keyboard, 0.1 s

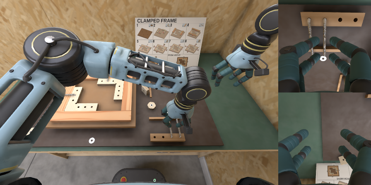R 341 331 319, 0 100 0, -100 0 0, 57, tips 19 -36 131, 19 36 131, -19 36 131, -19 -36 131. L 136 436 195, 0 100 0, -100 0 -1, 17, tips 19 16 131, 19 -17 131, -19 -16 131, -19 16 131. Base. Head 0 52. Camera 528, 0 79 61, 100 0 0

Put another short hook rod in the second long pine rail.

L> f2 x1
